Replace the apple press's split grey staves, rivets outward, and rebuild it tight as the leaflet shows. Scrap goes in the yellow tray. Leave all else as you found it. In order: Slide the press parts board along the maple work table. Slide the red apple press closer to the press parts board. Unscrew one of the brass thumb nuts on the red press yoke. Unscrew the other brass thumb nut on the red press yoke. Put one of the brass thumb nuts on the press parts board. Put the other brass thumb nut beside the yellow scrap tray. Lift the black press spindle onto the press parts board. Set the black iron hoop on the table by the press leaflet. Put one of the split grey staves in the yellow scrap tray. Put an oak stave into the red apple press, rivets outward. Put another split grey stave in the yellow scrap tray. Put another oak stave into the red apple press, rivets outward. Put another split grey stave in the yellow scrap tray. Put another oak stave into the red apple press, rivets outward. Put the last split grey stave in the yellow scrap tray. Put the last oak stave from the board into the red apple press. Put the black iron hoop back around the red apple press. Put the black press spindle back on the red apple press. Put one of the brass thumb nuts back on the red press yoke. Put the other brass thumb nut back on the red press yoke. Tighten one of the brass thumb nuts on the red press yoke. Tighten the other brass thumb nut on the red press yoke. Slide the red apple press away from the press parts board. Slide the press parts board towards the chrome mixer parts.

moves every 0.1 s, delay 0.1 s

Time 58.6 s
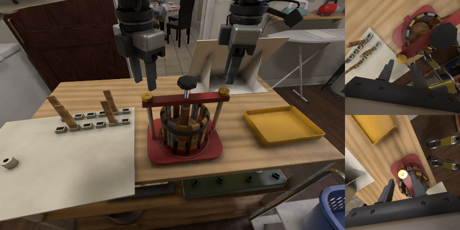C544 R533548340500600500479500402044e575483282 L478549333500600500573500431046e413504304 E505544

R499502500500500500500
R500500500
hold
hold
R500500500
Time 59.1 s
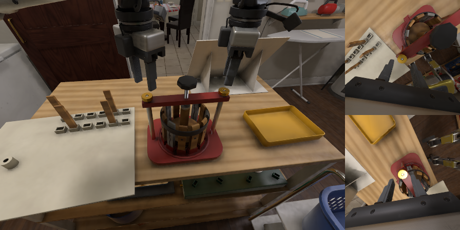C544 R533549340500600500479500402044e576484283 L478549333500600500573500431046e413504304 E505544

hold
R500502500 L500502500
R500504500 L500505500
R500509500 L499509500
R500515500 L499514501
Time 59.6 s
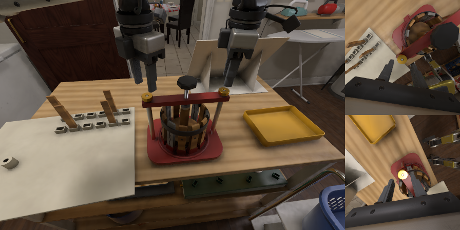C544 R533550340500600500479500402044e576484283 L478550333500600500572500431046e412504304 E505544

R499518500 L499518501
R500519500 L499519501
R500516500 L500516500
R500511499 L500512500
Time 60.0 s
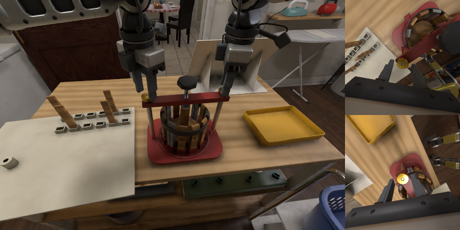C544 R533558340500600500479500402044e576486284 L477558333500600500573500431046e411508304 E505544

R500506500 L500506500
R500502500 L500502500
hold
R500500500500500500460 L500500500500500500460
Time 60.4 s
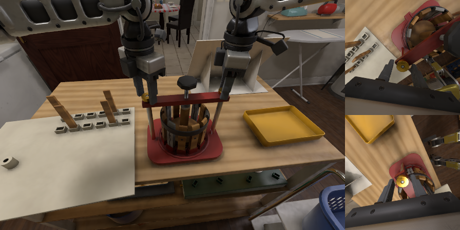C544 R533561340500600500479500402044e576487285 L477560333500600500573500431046e411509305 E505544

R500500500500500500460 L500500500500500500460
R500500500500500500465 L500500500500500500466
hold
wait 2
R500500500500477500500 L500500500500477500500
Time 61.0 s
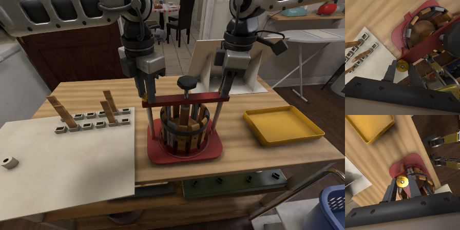C544 R533561340500600500479500402029e576487285 L477560333500600500573500431031e411509305 E505544

R500500500500454500500 L500500500500454500500e500492498
R500500500500446500500 L499500500500446500500
R500500500500446500500 L499500501500446500500
R500500500500446500500 L499500501500446500500
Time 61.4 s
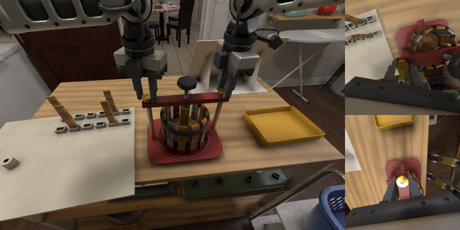C544 R533561340500600500523500403029e579491286 L477561333500600500595500469031e411507304 E505544

R500500500500446500500 L499500501500446500500e501491497
R500500500500446500500 L499500501500446500500
R500500501500446500500e503507502 L499500501500446500500
R500500501500446500500 L498500500500446500500
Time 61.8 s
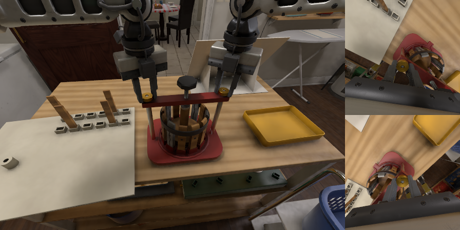C544 R533561340500600500587500450029e582496288 L477560333500600500588500548031e412504303 E505544

R500500501500446500500 L498500500500446501500
R500500501500446500500 L498500500500446501500e502490497
R499500501500446500500 L498500500500446501500
R499500501500447500500 L498500500500446501500
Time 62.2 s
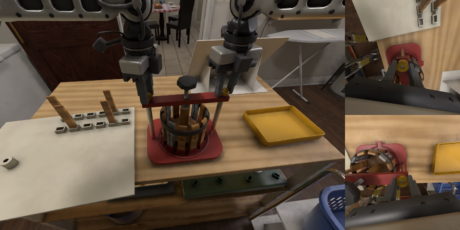C544 R533561340500600500592500540029e583499289 L478560333500600500514500599031e412501302 E505544

R499500501500447500500 L498500500500446500500e503489496
R499500501500446500500 L498500500500446500500
R499500500500446500500e501504501 L498500499500445501500
R499500500500446500500 L498500499500446501500
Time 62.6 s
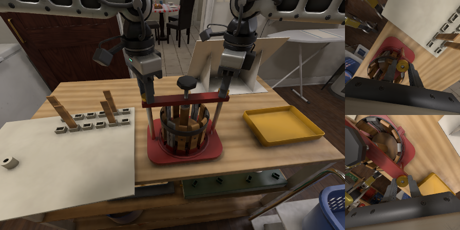C544 R533560340500600500544500590029e584503290 L477560333501600500446500584031e413497301 E505544

R499500500500446500500 L498500499500446500500
R499500500500446500500 L499500499499446500500
R499500500500446500500 L499500499499446500500e506487495
R499500500500445500500 L499500499500446500500
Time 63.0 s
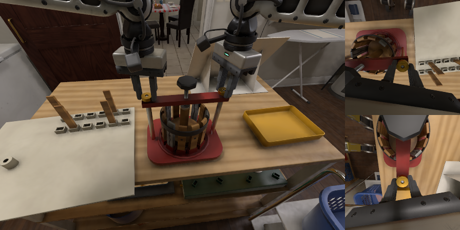C544 R533560340500600500455500589029e585506290 L477560333500600500400500507031e415493299 E505544

R499500500500445500500 L499500499500446500500
R499500500500446500500e500503501 L499500499500446500500
R499500500500446500500 L499500499500446500500
R499500500500446500500 L499500499500446500500
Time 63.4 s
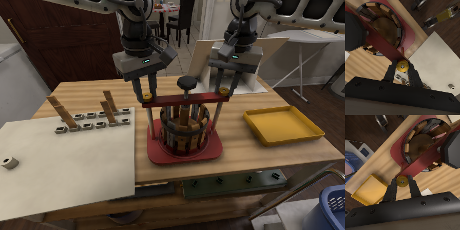C544 R533560340500600500404500527029e586508291 L477560333500600500427500432031e417487297 E505544

R499500500500450500500 L500500499500450500500e503496498
R499500500500469500500 L500500499500469500500
R499500500500489500500 L500500500500489500500
hold
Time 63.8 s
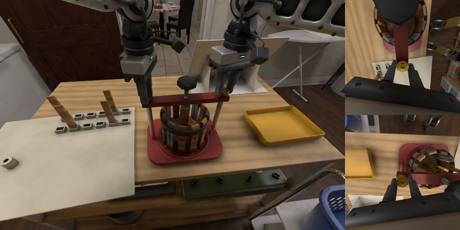C544 R533560340500600500408500461029e586510291 L477560333500600500486500401031e419485296 E505544

hold
R500500500500500500516 L500500500500500500514
hold
hold
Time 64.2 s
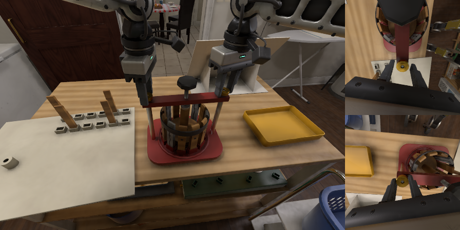C544 R533560340500600500409500459044e586510291 L477560333500600500488500401045e419485296 E505544

R500500500 L500500500
R500500500500504500500 L500500500500504500500
R500500500500523500500 L500500500500523500500
R500500500500543500500 L500500500500543500500
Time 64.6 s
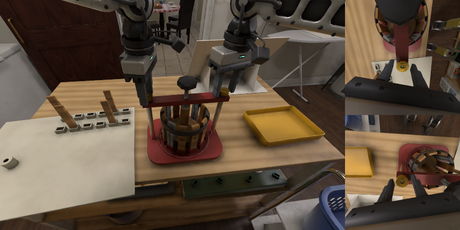C544 R533560340500600500406500466045e586510291 L477560333500600500481500402045e419485296 E505544

R500500500500552500500e499492498 L499501500500552500500
R500500500500554500500 L499500500500554500500
R500500500500554500500 L500500500500554500500
R500500500500554500500 L500500500500554500500e496509504
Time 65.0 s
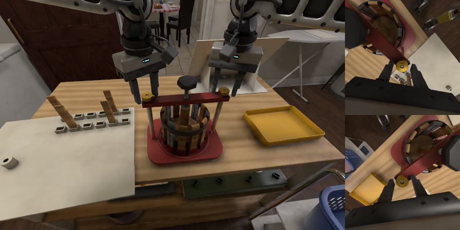C544 R533560340500600500409500542045e586508291 L477560333500600500417500444045e416490298 E505544

R500500500500554500500 L500500500500554500500
R500499500500554500500 L500500500500554500500
R500500500500554500500e499493498 L500501500500554500500
R500500500500554500500 L500500500500554500500
